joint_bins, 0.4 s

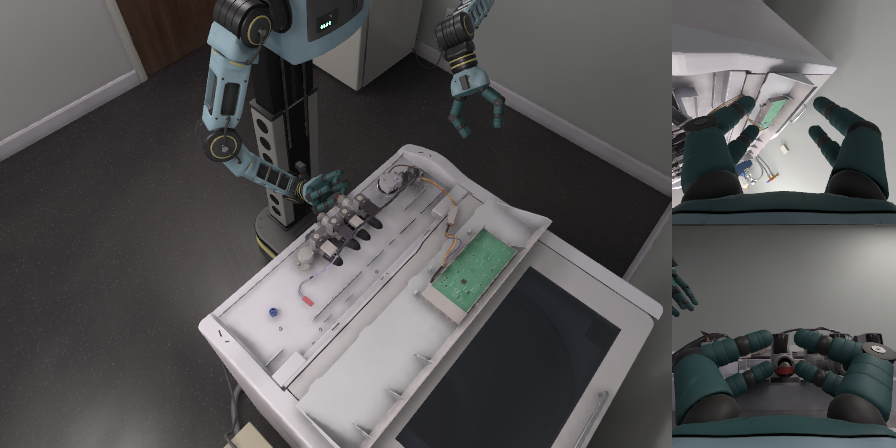R joints -1 34 -68 71 -122 -105 -124, 342 -227 1016, 74 0 67, 0 -100 0, 17, tips 19 -17 109, 19 16 109, -19 18 109, -19 -18 109. L joints 58 43 -69 124 -151 72 99, 525 65 1160, 72 -26 -64, 68 45 58, 60, tips 19 38 131, 19 -38 131, -19 -38 131, -19 38 131. Torso joints 872. Camera 775 -726 1902, -35 40 -84, 73 68 2

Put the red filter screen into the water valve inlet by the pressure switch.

125 130 127 131 127 126 126 39 128 128 128 128 128 128 128 127 128 128 128 128 128 128 128 128 128 128 128 138 128 128 128 128 128 128 128 128 128 128 128 128 128
